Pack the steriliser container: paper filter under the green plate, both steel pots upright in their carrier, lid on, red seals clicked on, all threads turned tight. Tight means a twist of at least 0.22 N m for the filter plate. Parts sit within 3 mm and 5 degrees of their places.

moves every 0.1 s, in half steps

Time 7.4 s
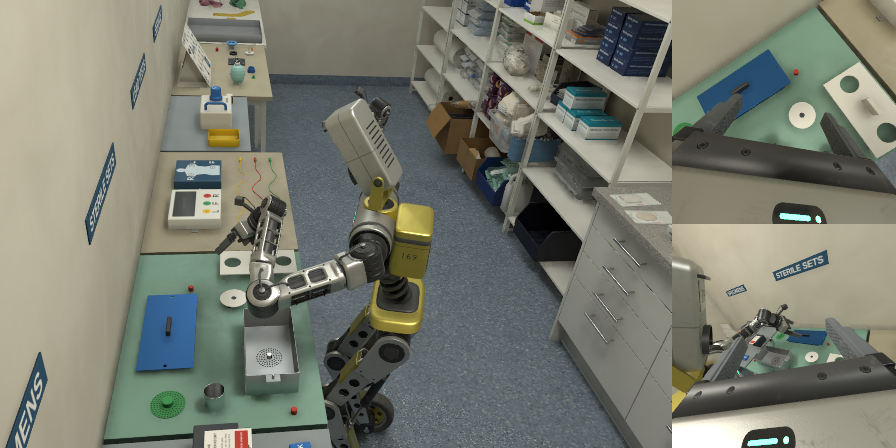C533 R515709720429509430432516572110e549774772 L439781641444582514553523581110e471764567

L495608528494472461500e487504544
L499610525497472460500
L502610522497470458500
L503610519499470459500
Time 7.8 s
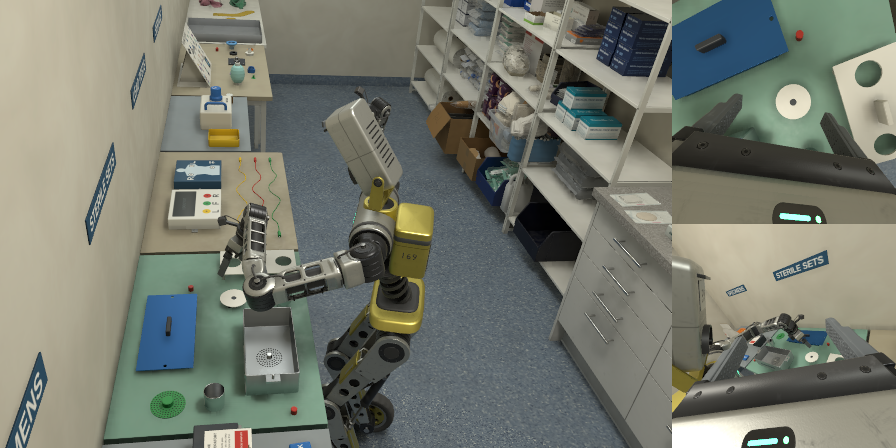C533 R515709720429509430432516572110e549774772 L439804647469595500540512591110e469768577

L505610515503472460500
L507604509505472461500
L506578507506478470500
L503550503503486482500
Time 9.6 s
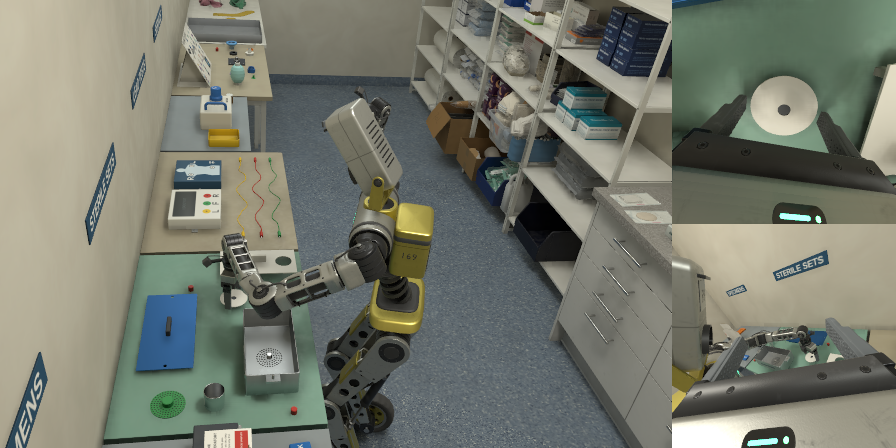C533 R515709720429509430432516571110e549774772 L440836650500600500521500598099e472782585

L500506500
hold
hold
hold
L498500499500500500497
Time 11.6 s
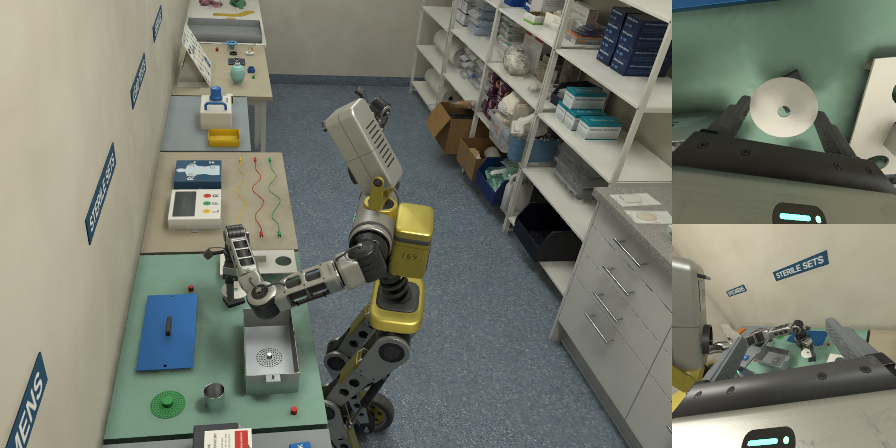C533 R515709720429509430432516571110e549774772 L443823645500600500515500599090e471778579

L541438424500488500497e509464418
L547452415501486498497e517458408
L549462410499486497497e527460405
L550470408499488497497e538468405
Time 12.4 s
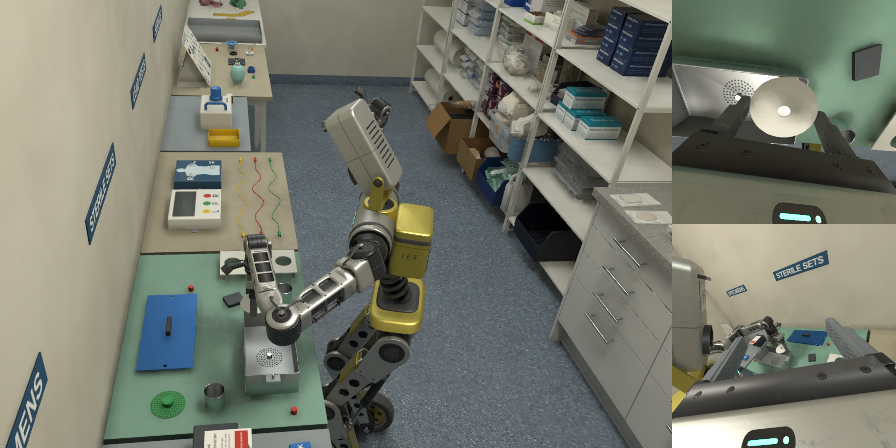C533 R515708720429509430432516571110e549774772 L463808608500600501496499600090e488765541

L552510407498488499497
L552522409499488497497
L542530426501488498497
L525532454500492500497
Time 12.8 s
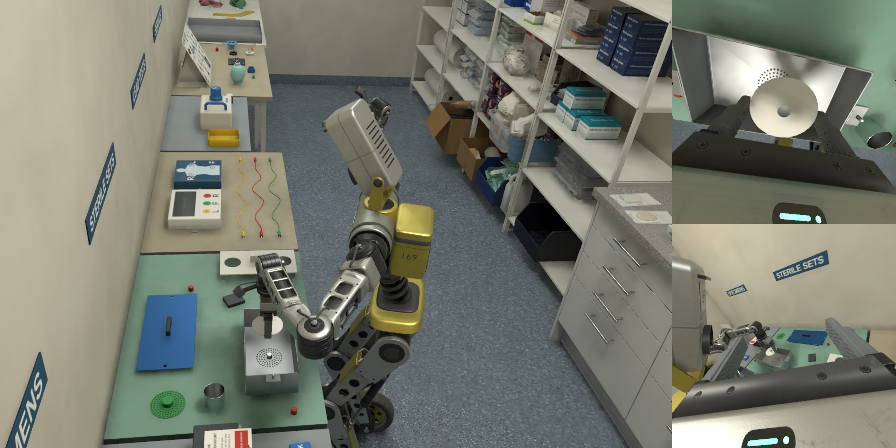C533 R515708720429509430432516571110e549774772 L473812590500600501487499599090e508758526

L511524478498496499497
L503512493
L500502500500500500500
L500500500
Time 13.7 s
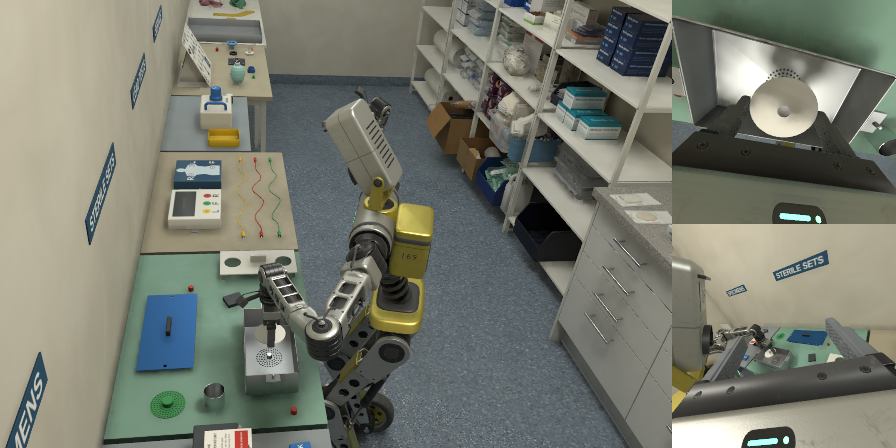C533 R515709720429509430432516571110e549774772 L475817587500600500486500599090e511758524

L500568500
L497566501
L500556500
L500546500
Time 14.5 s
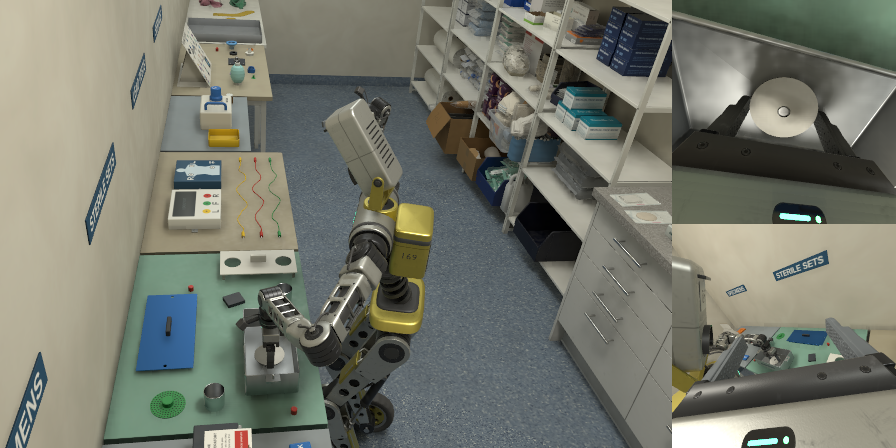C533 R515709720429509430432516572110e549774772 L475837587500600500486500599090e509764526

L500510500
L500504500
hold
hold
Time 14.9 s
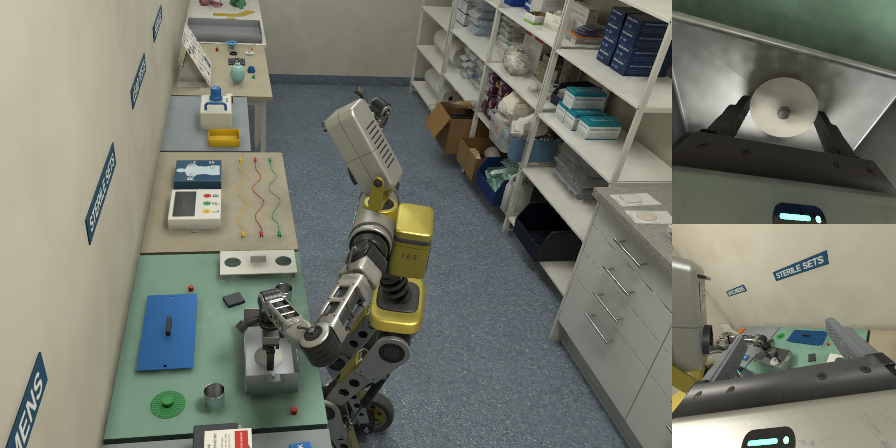C533 R515709720429509430432516572110e549774772 L475839587500600500486500599090e509765526

L500500500500500500512
hold
hold
L499496502
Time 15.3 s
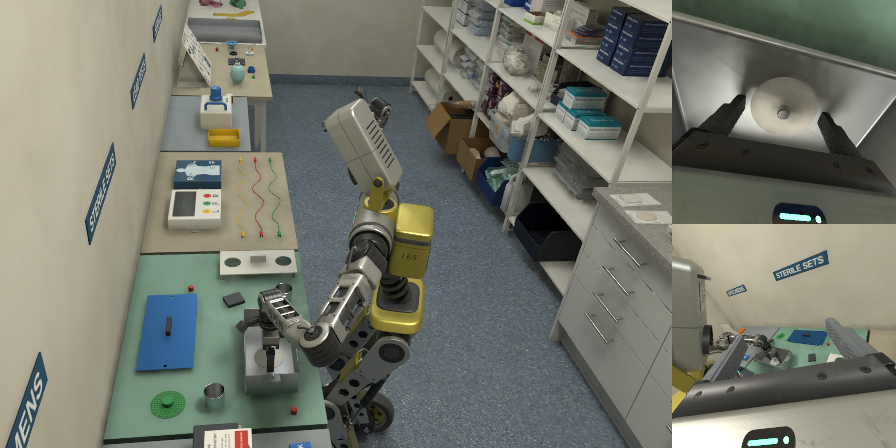C533 R515709720429509430432516571110e549774772 L475838587500600500486500599102e509765526

L499484502
L500468500
L501448498
L500432500
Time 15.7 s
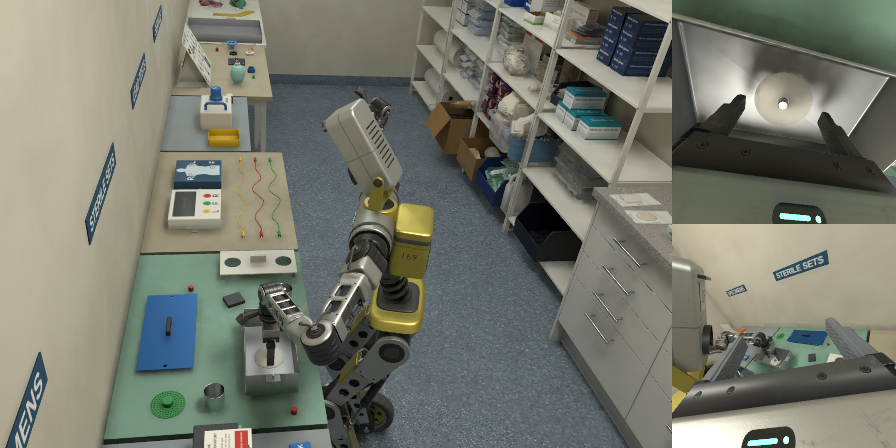C533 R515709720429509430432516571110e549774772 L475830587500600500486500599102e510763526

L500424500
L495424496500498500500
L465440473500492500500
L434462450500486500497
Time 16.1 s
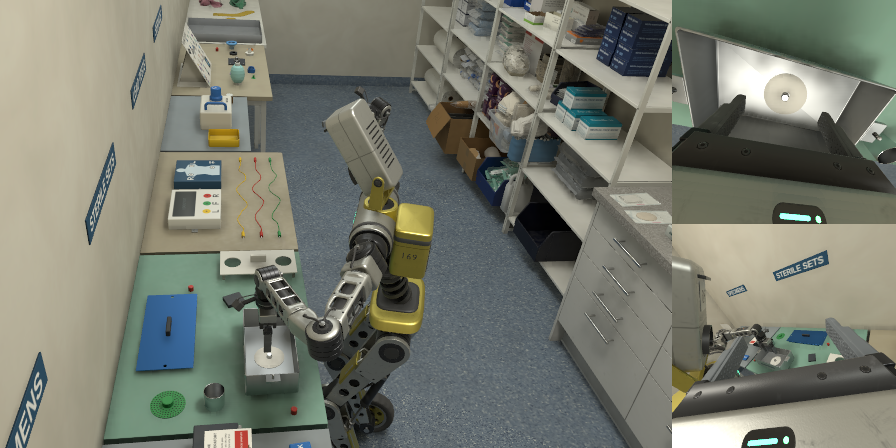C533 R515709720429509430432516571110e549774772 L470816583499600500482500598100e511758524

L415480438501482498500
L412492435500480500497
L412498435500480500500
L412502435499480502497
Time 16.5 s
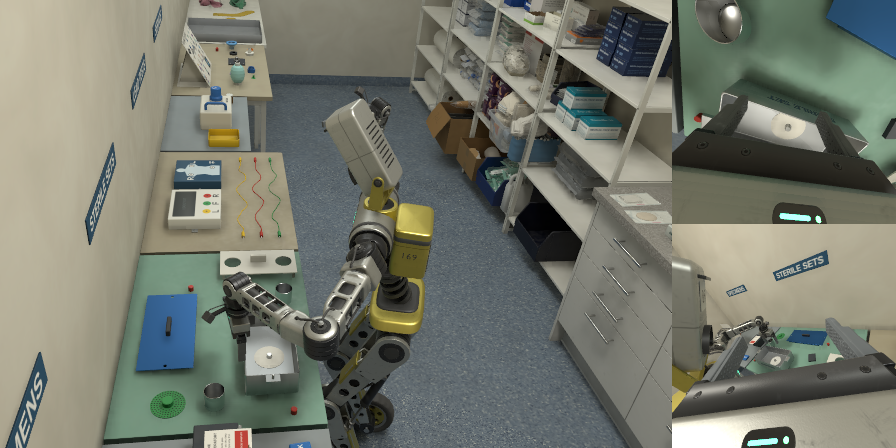C533 R515709720429509430432516571110e549774772 L452814570501600501468499595093e509758525

L412508435497480501500
L411512437497480501497
L411514437499482502500
L412518435499482502497
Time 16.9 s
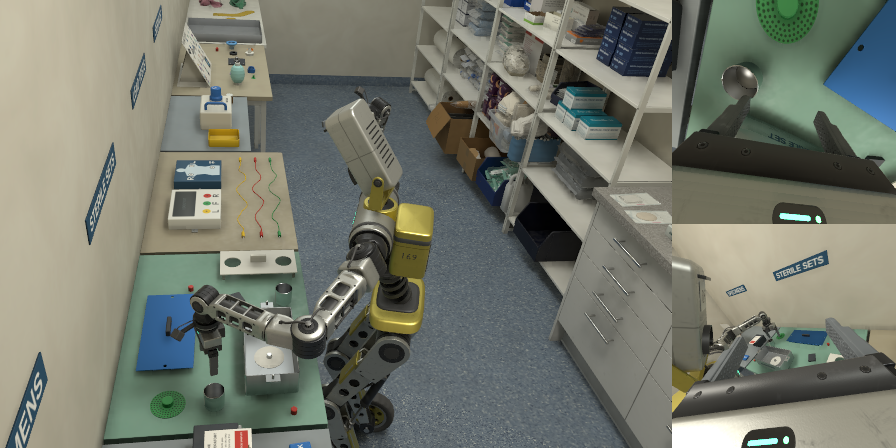C533 R515709720429509430432516572110e549774772 L433816556500600501455500589087e502762530

L412522435499480502500
L413528437497480501497
L421536445497482501500
L429542450497484501497
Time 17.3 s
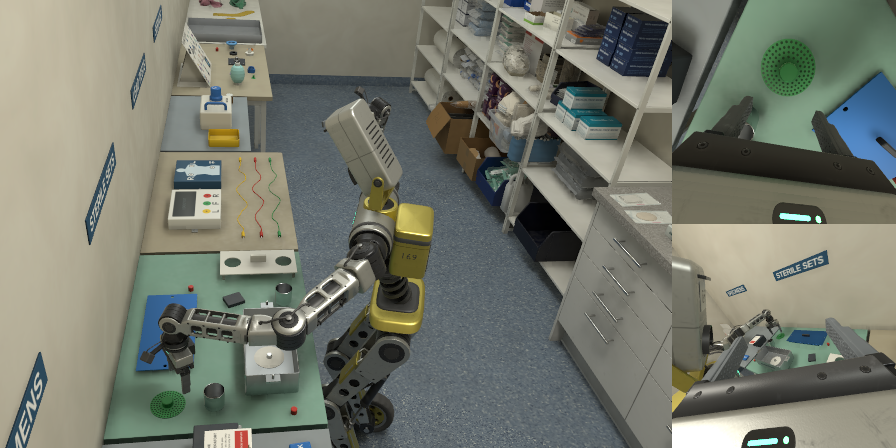C533 R515709720429509430432516572110e549774772 L416823543501600501443500582081e490765539

L448542462497486501500
L470540477497490501497
L487528490
L493512495499498502497
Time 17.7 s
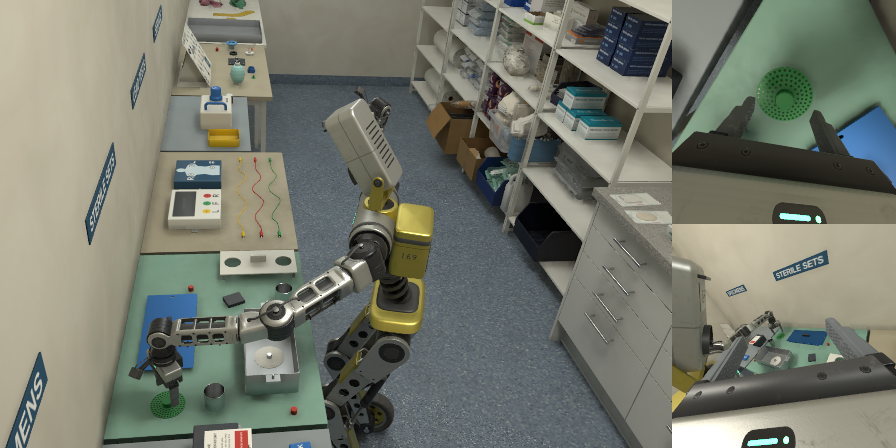C533 R515709720429509430432516572110e549774772 L411830539501600500438500579075e482767549

hold
L500500500499500502497
hold
L500500500500500500497
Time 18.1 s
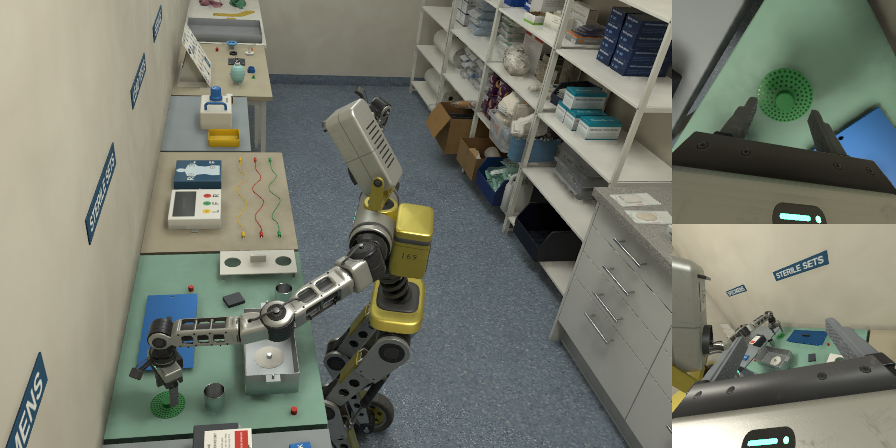C533 R515709720429509430432516572110e549774772 L411830539500600500438500578069e482767548

hold
L499500502500500500497
hold
L501500498500500500497
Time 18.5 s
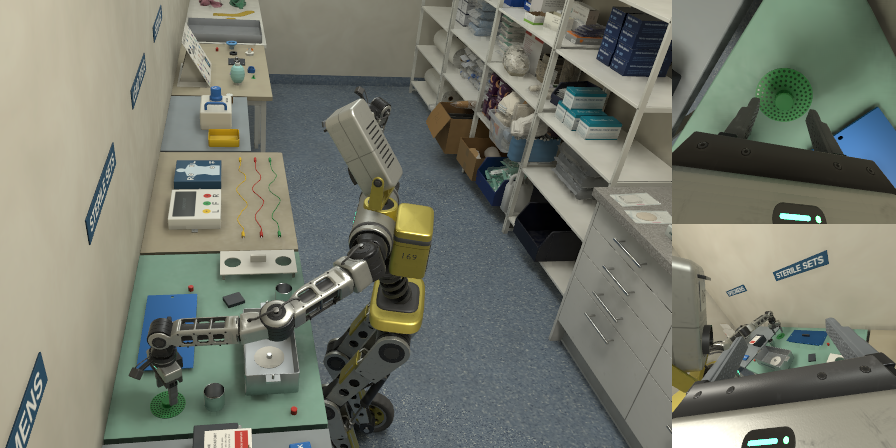C533 R515709720429509430432516571110e549774772 L411830539500600500438500578063e482767549

hold
L500500500500500500493
L497512501
L498528499498500499489
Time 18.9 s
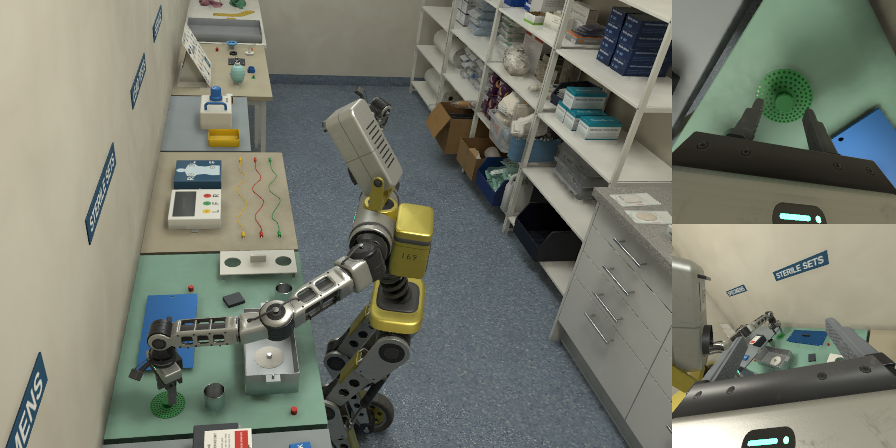C533 R515709720429509430432516571110e549774772 L410831539500600500438500578045e481768549

L498536499
L500532500500500500493
L500524500
L500518500
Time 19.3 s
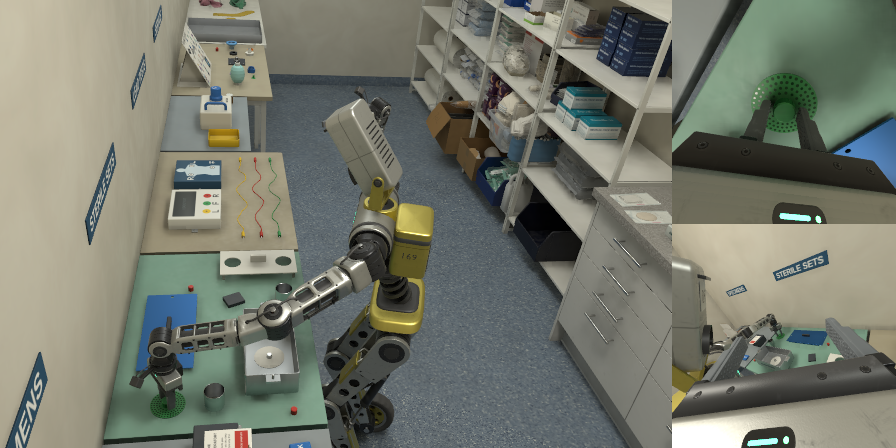C533 R515708720429509430432516571110e549774772 L410837539500600500438500578038e480770552

hold
L500504500
hold
hold
L500500500500500500492
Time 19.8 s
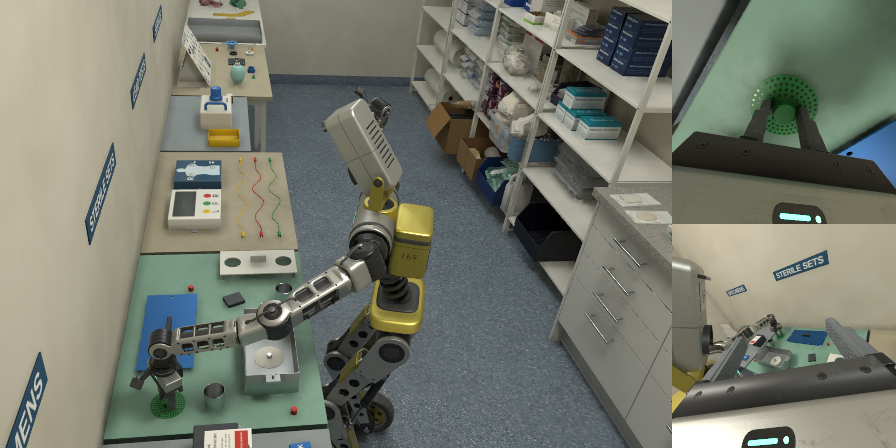C533 R515709720429509430432516571110e549774772 L410838539500600500438500578034e480770553

hold
L500500500500500500492
hold
hold
R494508487503496499500 L500490500
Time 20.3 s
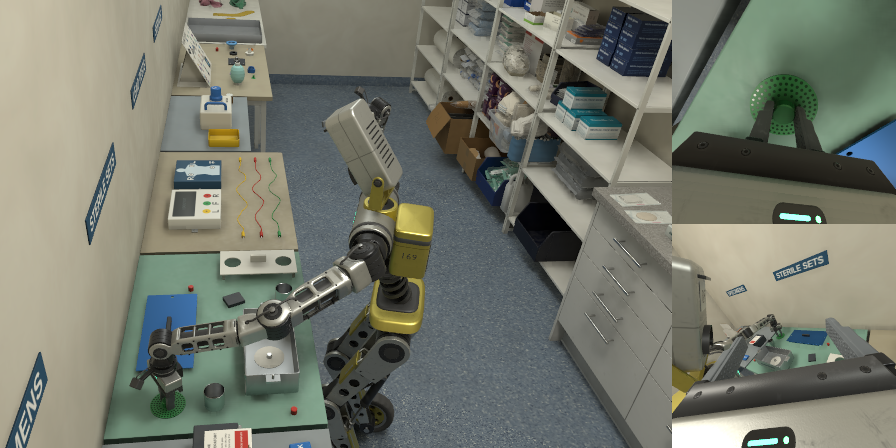C533 R515709720429509430432516571110e549774772 L410838539500600500438500578029e480770553

R485520468506488496500 L500478500
R474538451509480493500 L508454507500494500500
R471554439514474493500 L523432518500486500500
R467564431516470491500 L542422530500480500500
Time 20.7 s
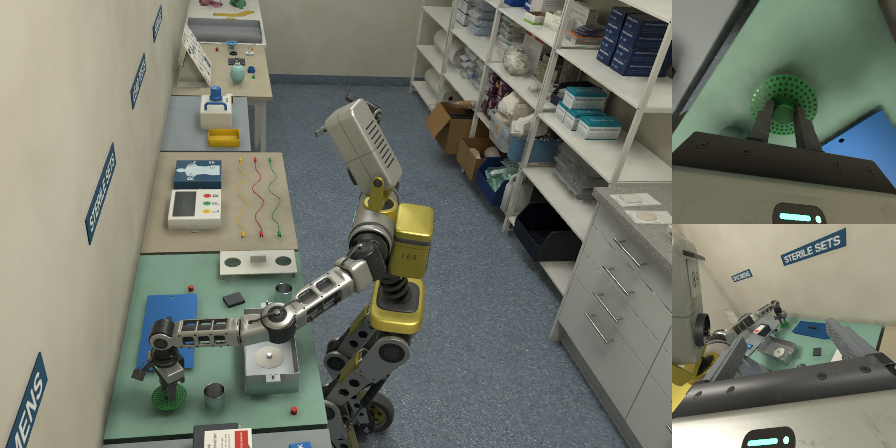C533 R510716710439517423424514563110e547776771 L412829541500600500434500576029e484768546

R466570428518470492500 L561432542500476500500
R464576428517470494497 L574446553501474498500
R464580428517470494500 L585458562503474499500e558476448
R464582429517470496494 L590466566503474499500
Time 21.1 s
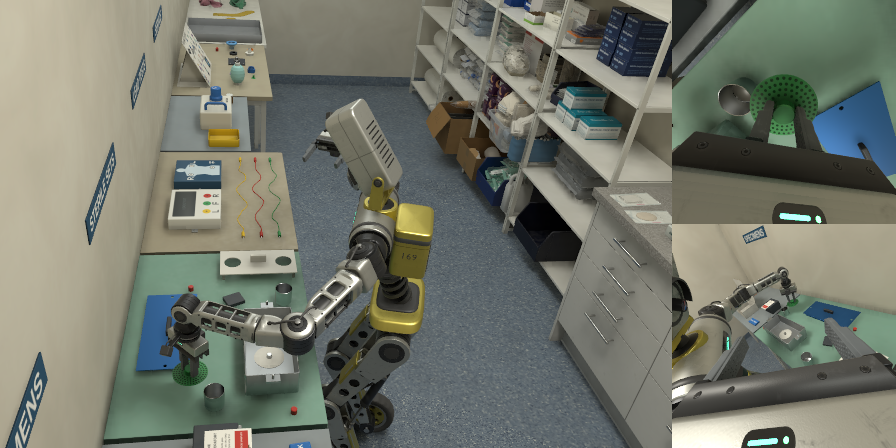C533 R503732695459530414412512546107e544779770 L426817551499600499422500563029e497763533

R464582429518472498500 L594476568501474496500
R462582429518474498495 L593482569501474496500
R461584431518476498500e441514474 L593486569503474499500
R460584432515476500494 L593490569503474499500
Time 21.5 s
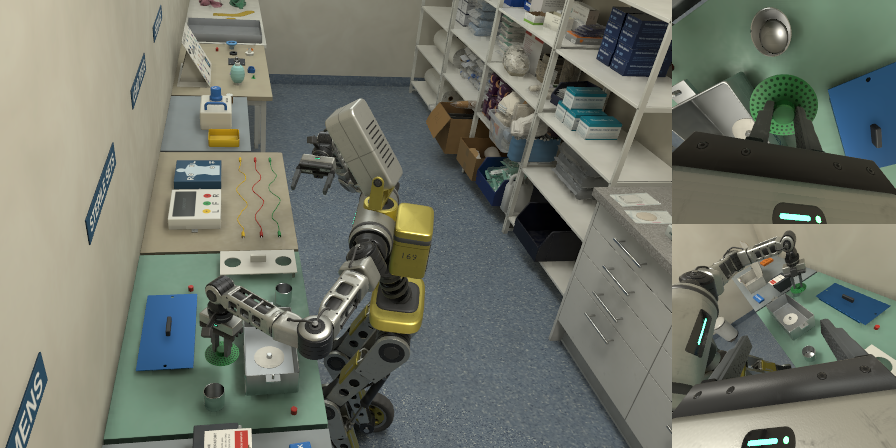C533 R495749680477542412405508529097e535781766 L446812565499600499412500547029e507759526

R462584433514476501500 L593494569501474498500
R460584432514478501495 L593500569501474498500
R460584432514480501500 L593508569503474499500
R460586432514482503494 L586514565503476499500
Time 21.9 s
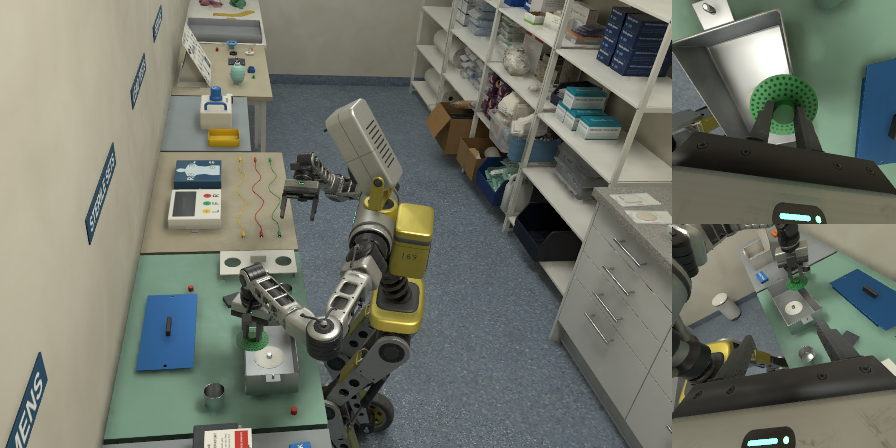C533 R487767665492550414401506512086e523788756 L466812580499600499405499530029e511757524

R459586434514482503500 L563516547501482498500
R459586434514482503495 L536516527501488498500
R459586434511484504500 L514510512
R459586434509486504495
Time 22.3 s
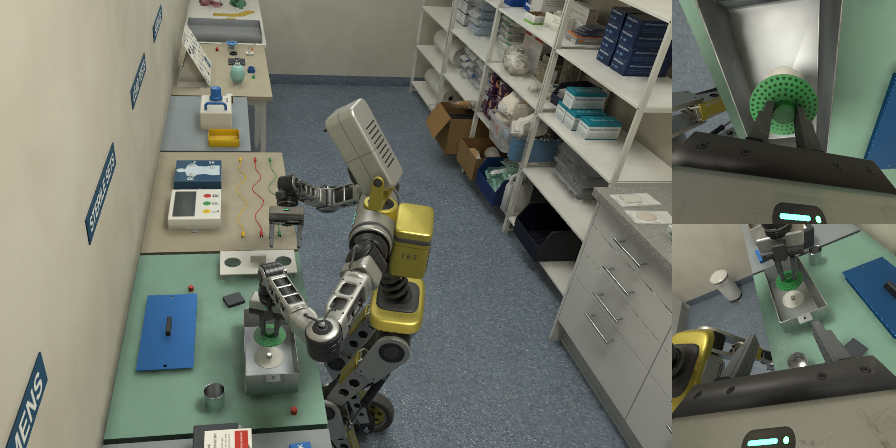C533 R480785651503557418400503499075e514793744 L475815586500600499402500520029e511759524

R461586437509488504500
R461586435509488504500
R461588435507490503500
R465582441507492503500
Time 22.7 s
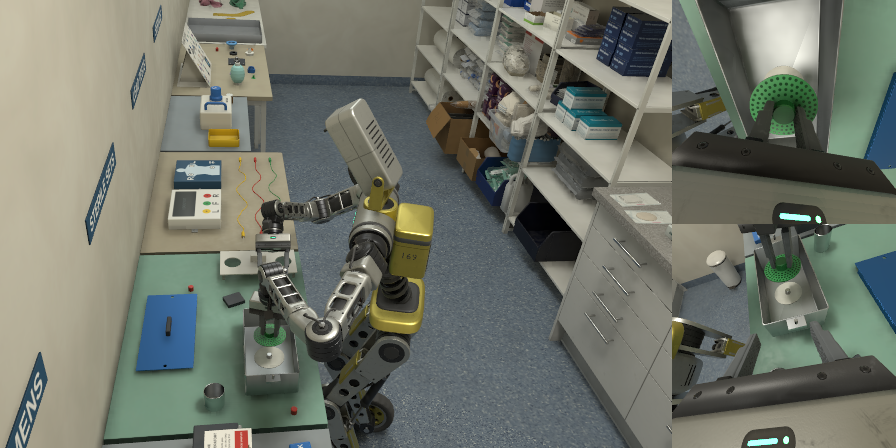C533 R472804637509562422401501489070e508798731 L475815587500600500402500520029e511759524

R477562456506494502500
R487536473503496503500
R496516490
hold
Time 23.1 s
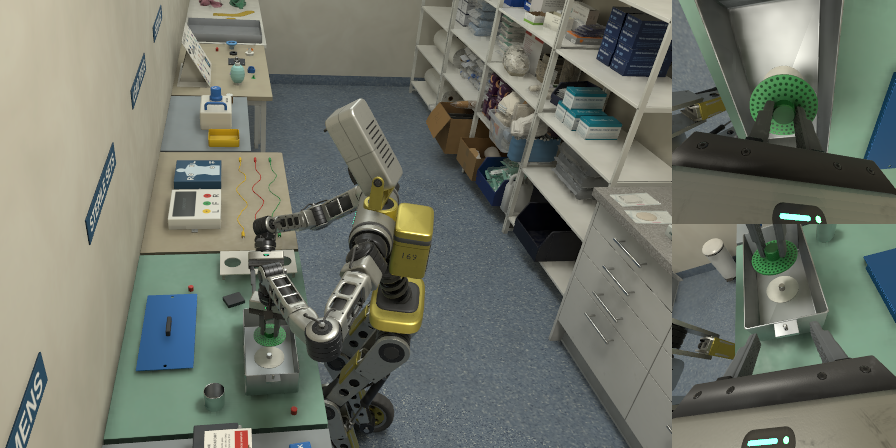C533 R469813630511564424401500485070e506799725 L475815587500600500402500521029e511759524

hold
R498522488500502500494 L500530500500486500500
R500542474 L500558500500472500500
R503544471501502498492 L502570501502468501500
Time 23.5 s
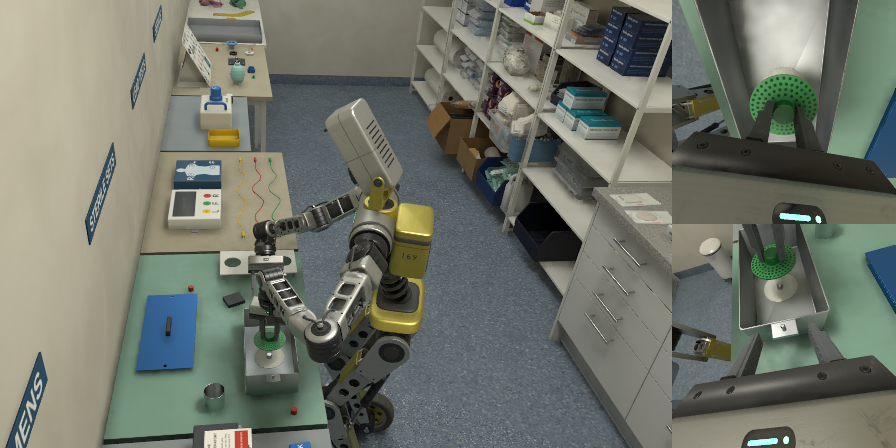C533 R469817627511564424401500486064e507800723 L475821587500600500401500511029e511760525

R502530479 L503564499502470501500
R502516490500500500494 L501554498500478500500
L500542500500488500500
R500500500500500500492 L499530502
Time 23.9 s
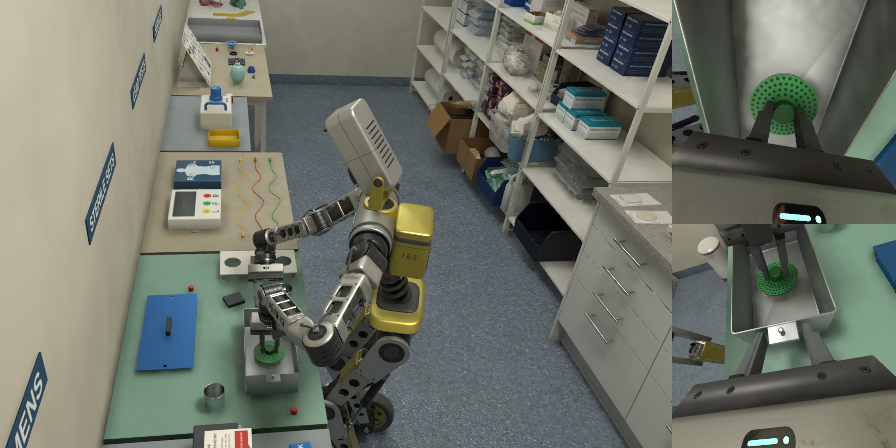C533 R469821625511565424401500486050e508802721 L475833586500600500400500495029e511764525

L500522500
R500500500500500500492 L500512500
L500504500
hold
hold
R500500500500500500492
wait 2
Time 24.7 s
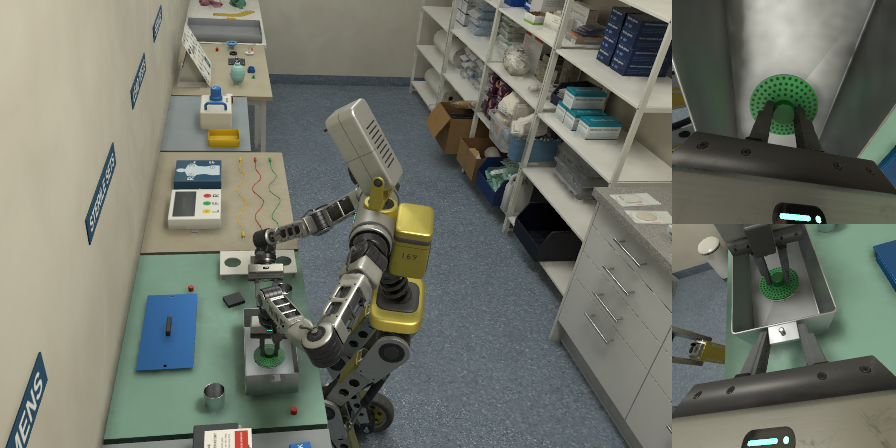C533 R469821625511565424401500486040e508802721 L475835587500600500400500494029e511765526

L500504500500546500500
L500504500500592500500
L500504500500614500500e496494500
L500504500500616500500
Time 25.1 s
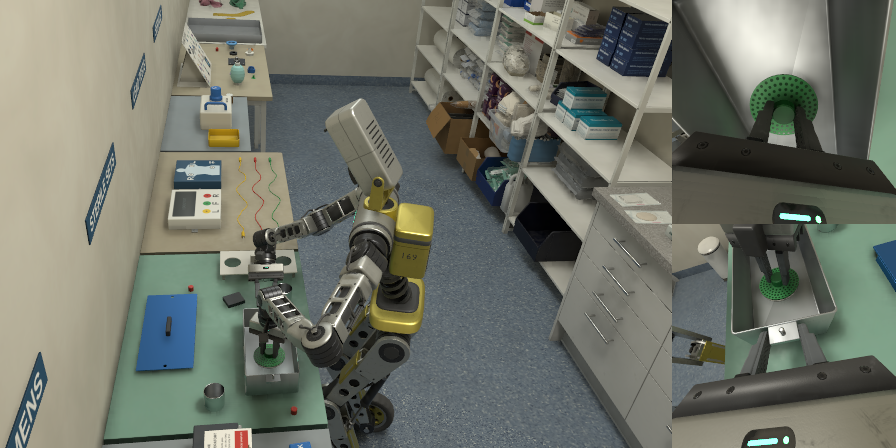C533 R469821625511565424401500486040e508802721 L475835587500600500406500535029e510764526

L500504500499616502500
L500504500499616502500
L500504500500618500500
L500504500500618500500
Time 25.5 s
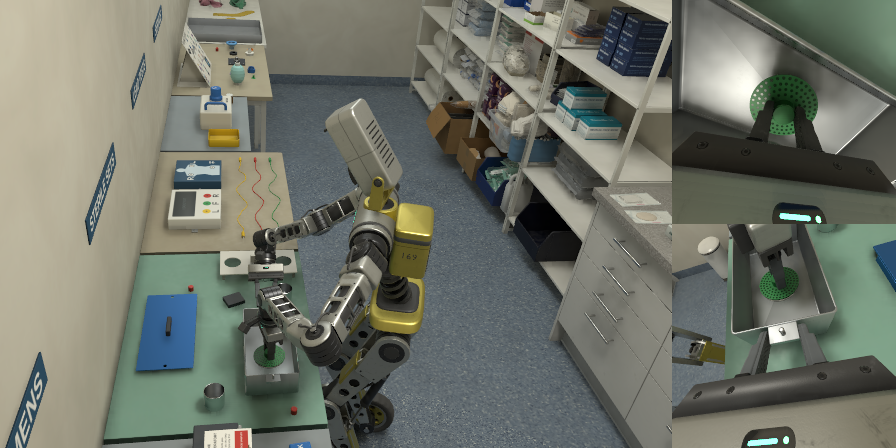C533 R469821625511565424401500486040e508802721 L475836587500600500474500596029e510764526

L500504500500616500500
L500504500500616500500
L500504500500616500500
L500504500500616500500e496492500
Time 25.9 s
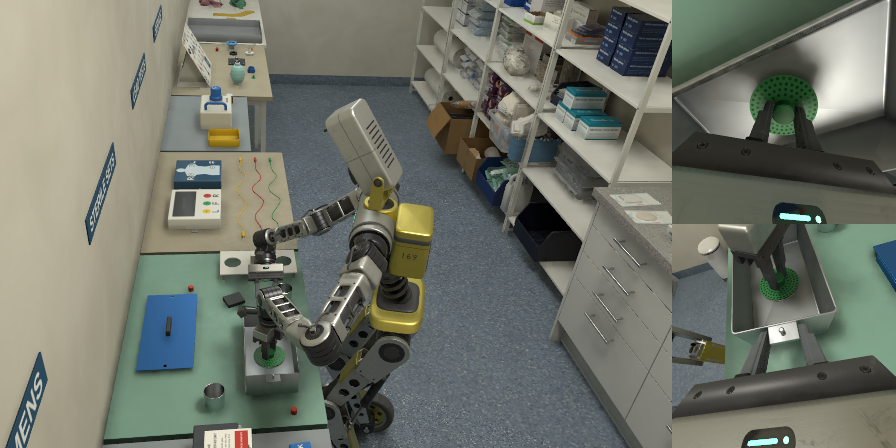C533 R469821625511565424401500486040e508802721 L475836587500600500554500584029e510764526

L500504500500616500500
L500504500500616500500
L500504500500618500500
L500502500500618500500
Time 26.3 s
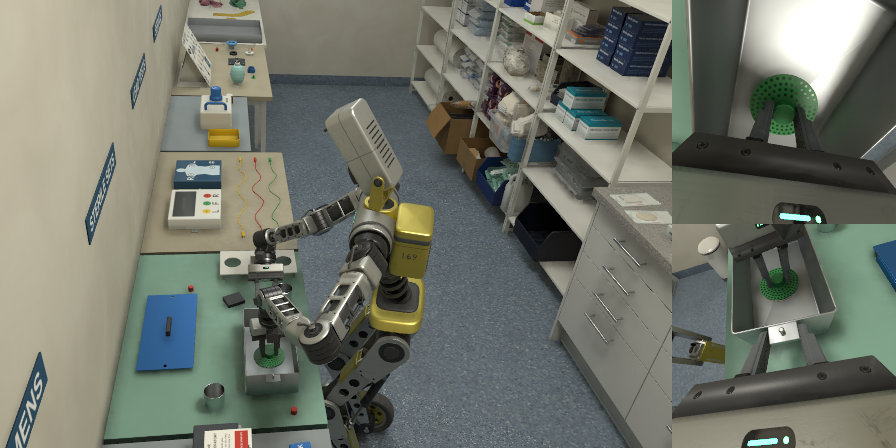C533 R469821625511565424401500486040e508802721 L475836587500600500599500516029e509763526

L500502500500616500500
L500502500500616500500
L500502500500616500500
L500502500500616500500
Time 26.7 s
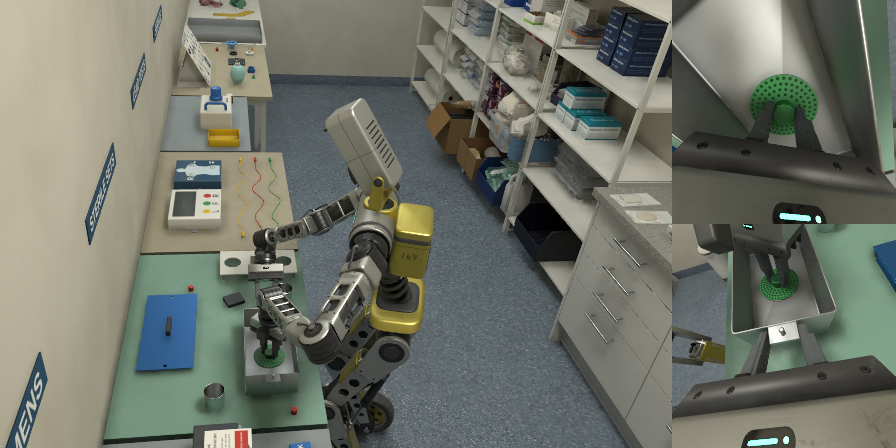C533 R469821625511565424401500486040e508802721 L475836587500600500578500438029e509762526

L500502500500616500500
L500502500500618500500
L500502500500618500500
L500502500500616500500e496490499
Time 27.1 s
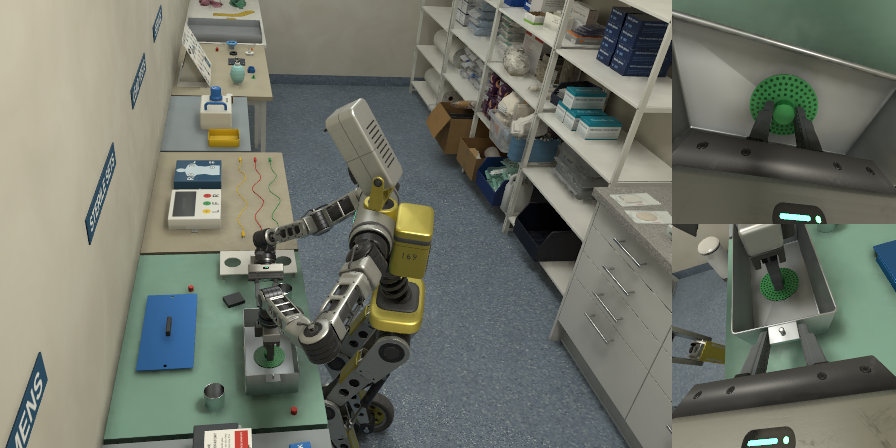C533 R469821625511565424401500486040e508802721 L475836587500600500506500400029e509762526

L500502500500616500500
L500502500500608500500
L500502500502570501500
hold
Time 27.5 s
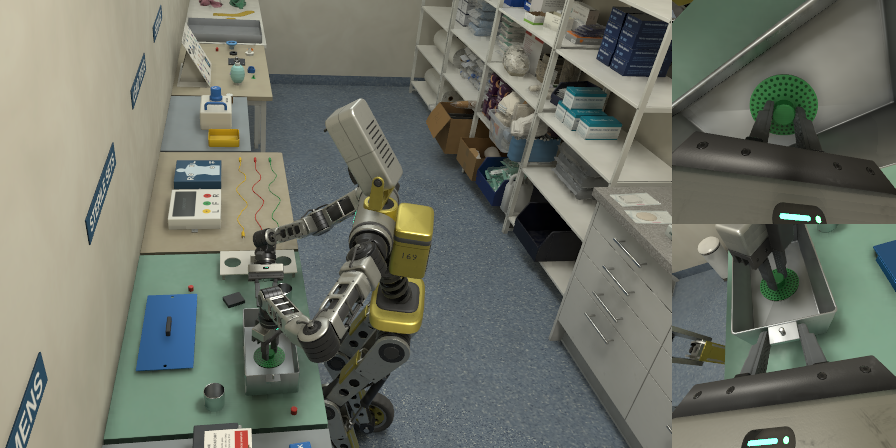C533 R469821625511565424401500486040e508802721 L475836587500600500442500419029e508761526

L500502500500506500500
hold
hold
L500502500500500500515
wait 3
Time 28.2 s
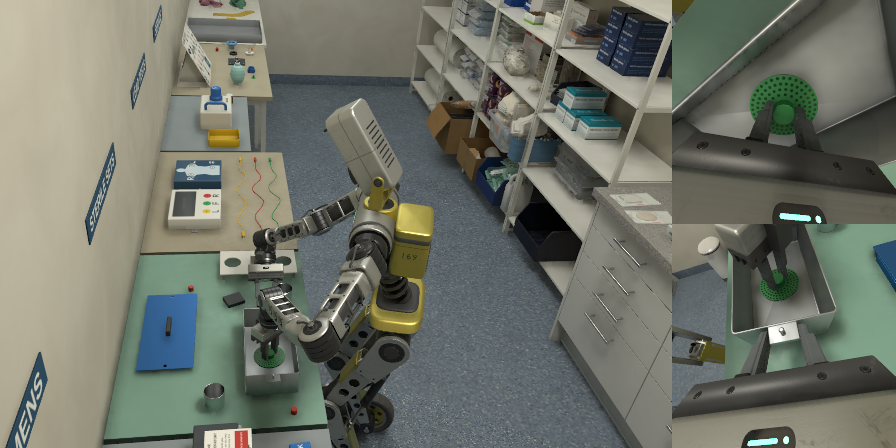C533 R469821625511565424401500486040e508802721 L475836587500600500437500422029e508761526

hold
hold
L500500500500492500500
L500500500500456500500
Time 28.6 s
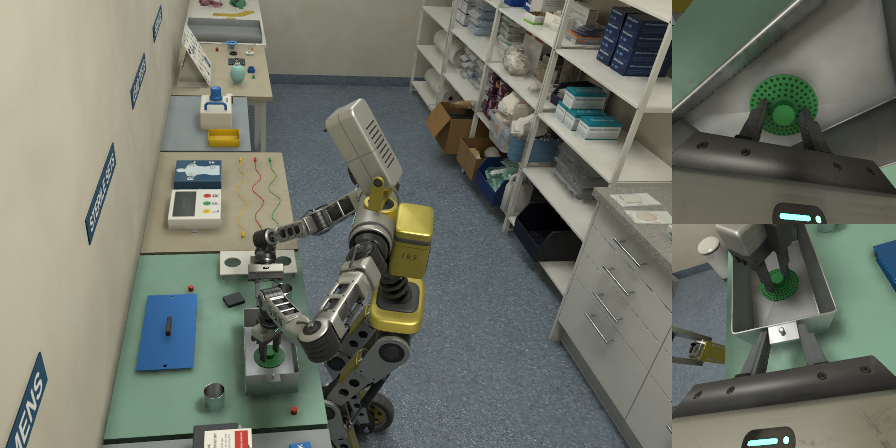C533 R469821625511565424401500486040e508802721 L475837587500600500439500421044e508761526

L500498500500416500500
L500500500500398500500
L499500502500394500500
L499500502500392500500
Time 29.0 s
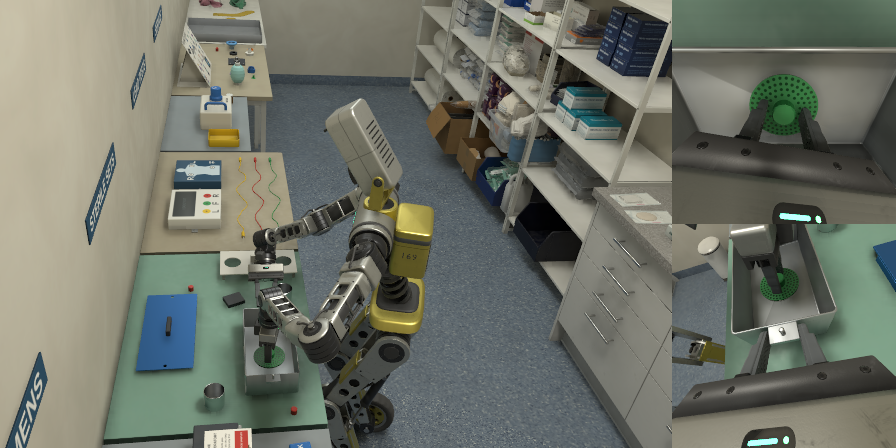C533 R469821625511565424401500486040e508802721 L475836587500600500502500400044e509762526

L500498500500392500500
L500500500500394500500
L500500500500394500500
L499500502502392501500
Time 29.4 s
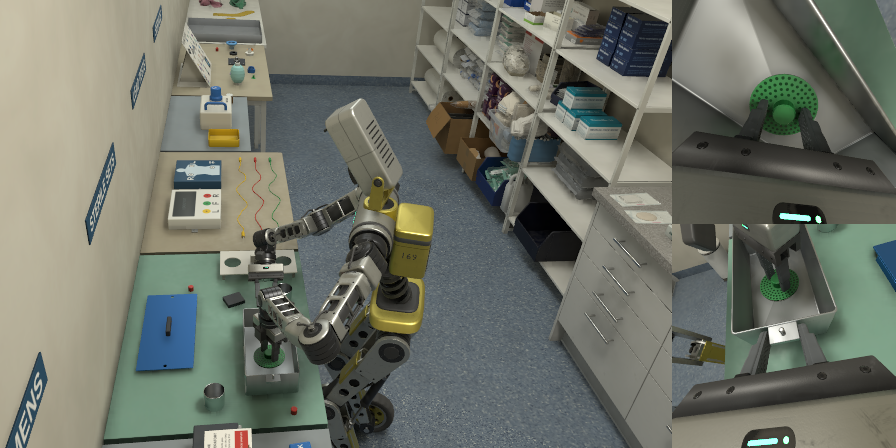C533 R469821625511565424401500486040e508802721 L475836587500600500572500430044e509763526

L499500502502392501500e500498500
L500500500500392500500
L500500500500394500500
L500500500500394500500
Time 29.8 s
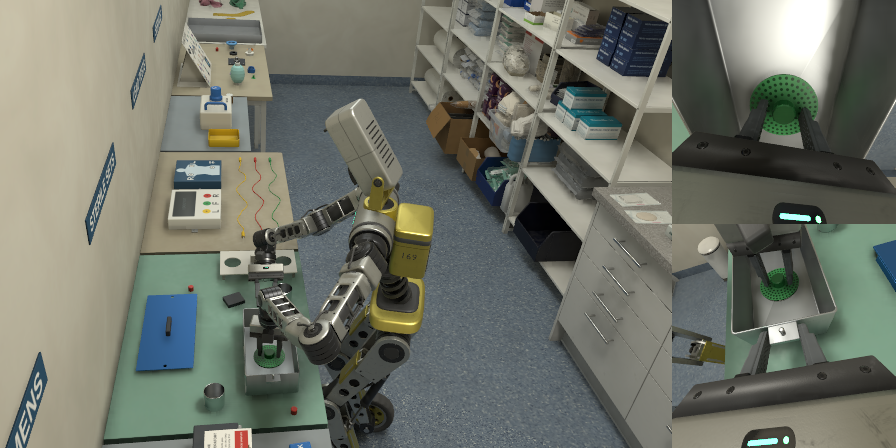C533 R469821625511565424401500486040e508802721 L475836587500600500600500501044e509763526

L500500500500392500500
L498500499500392500500
L498500499500394500500
L500500500500394500500
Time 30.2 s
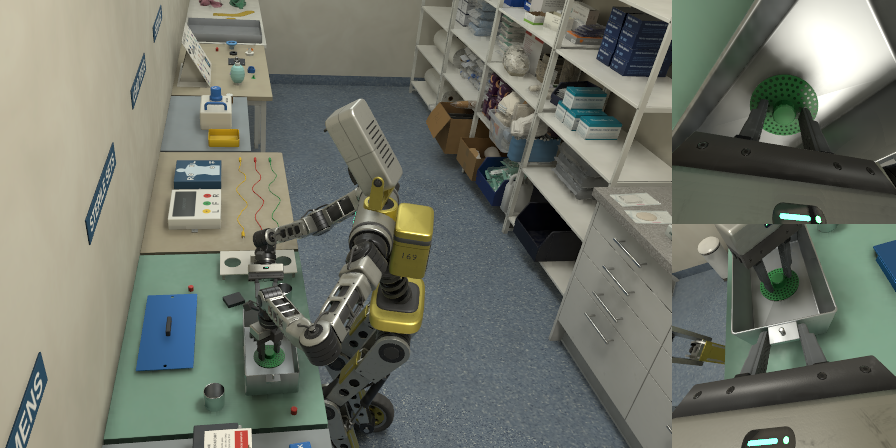C533 R469821625511565424401500486040e508802721 L475836587500600500577500564044e509764526

L500500500500392500500e501498498
L500500500500392500500
L501498498500394500500
L501500498500394500500
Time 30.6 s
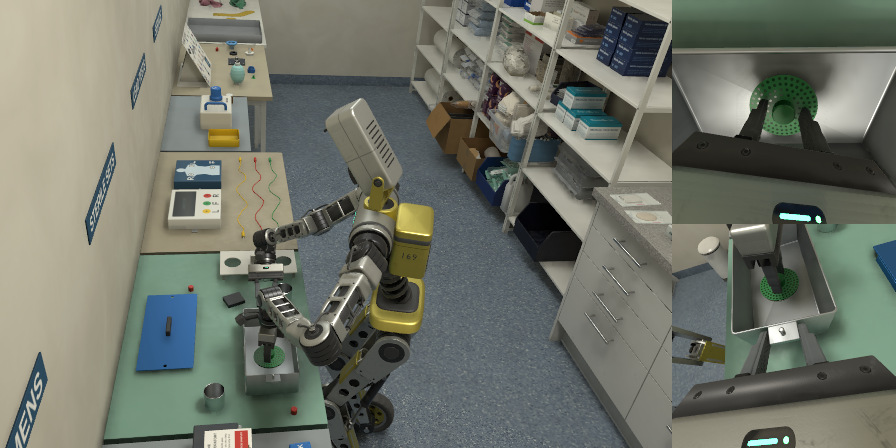C533 R469821625511565424401500486040e508802721 L475836587500600500500500600044e510764526

L500500500500392500500
L500500500500392500500
L500500500500400500500
L500500500500436500500
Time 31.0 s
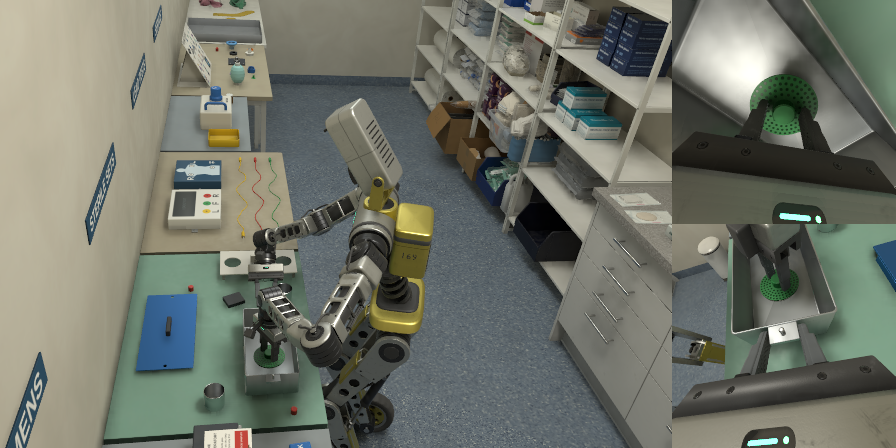C533 R469821625511565424401500486040e508802721 L475836587500600500430500572044e510765526

L500500500500476500492
hold
L500500500500500500492
hold
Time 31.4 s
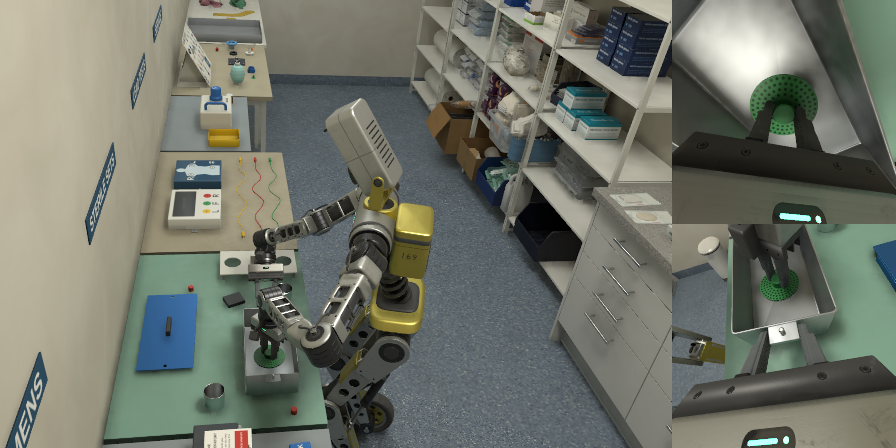C533 R469821625511565424401500486040e508802721 L475836587500600500423500564030e510765526

L500500500500502500492
hold
L500500500500508500500
L500500500500542500500
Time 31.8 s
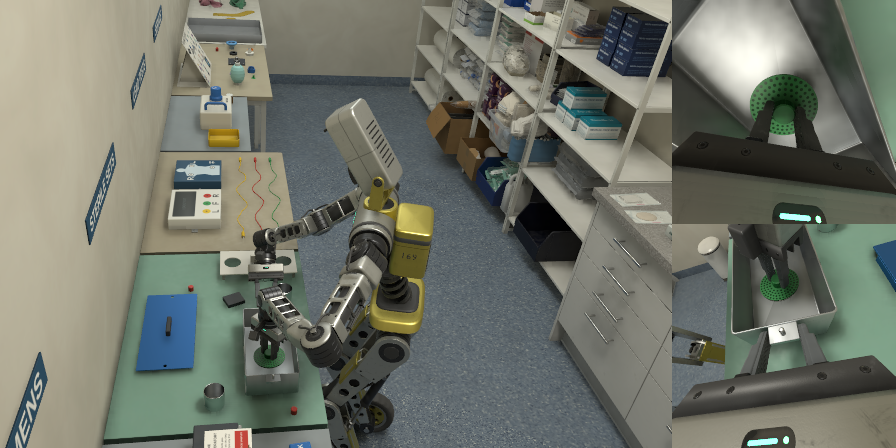C533 R469821625511565424401500486040e508802721 L475836587500600500425500566029e510765526

L500500500500580500500e496492500
L500500500500600500500
L500500500500606500500
L500500500500606500500
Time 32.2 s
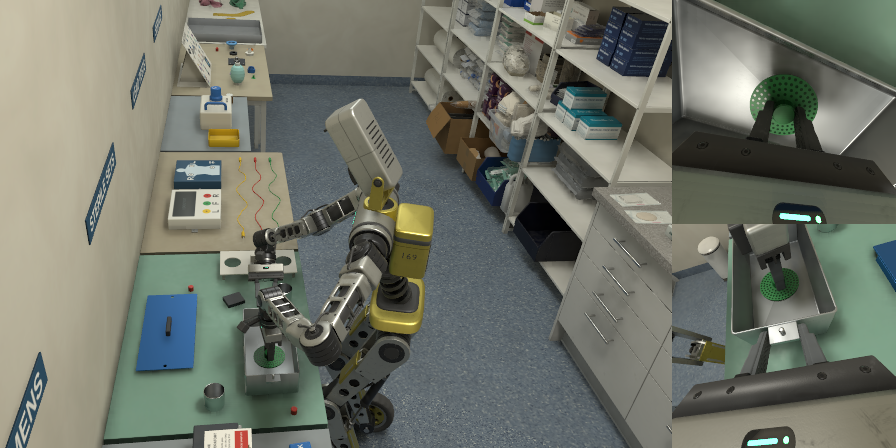C533 R469821625511565424401500486040e508802721 L475836587500600500481500598029e510764526

L500500500500606500500
L500500500500606500500
L500500500500606500500
L500500500500606500500
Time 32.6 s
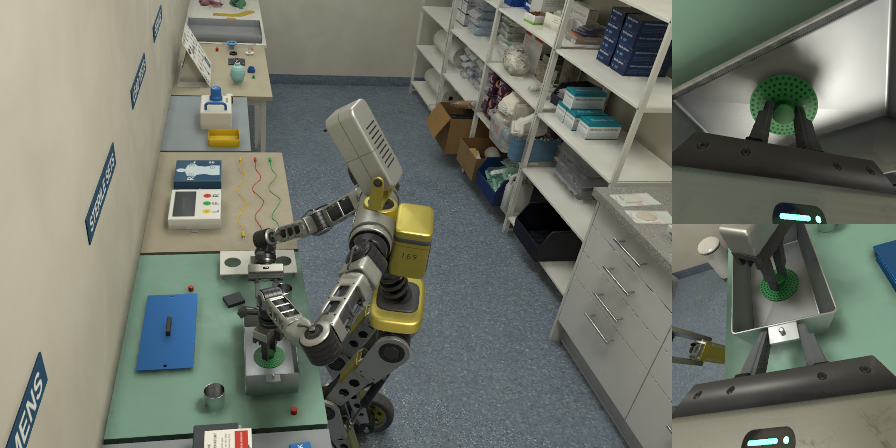C533 R469821625511565424401500486040e508802721 L475836587500600500555500584029e509764526

L500502500500606500500
L500502500500604500500
L500502500500604500500
L500502500500606500500e496492500
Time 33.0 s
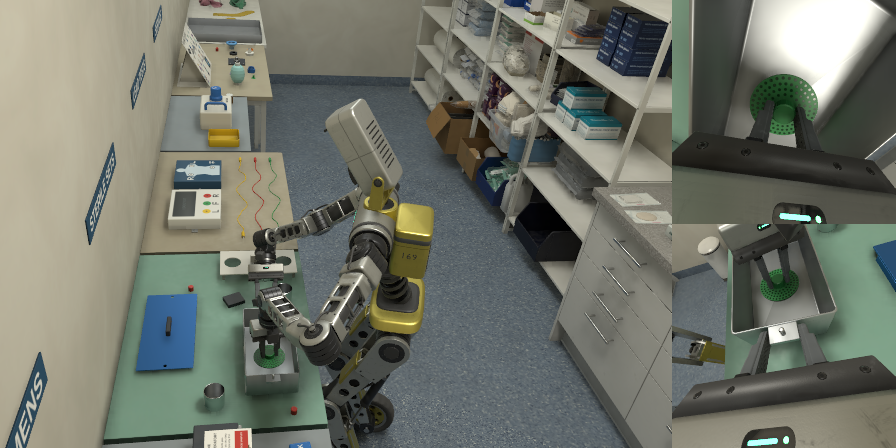C533 R469821625511565424401500486040e508802721 L475836587500600500597500522029e509763526

L500502500500606500500
L500502500500606500500
L500502500500606500500
L500502500500606500500
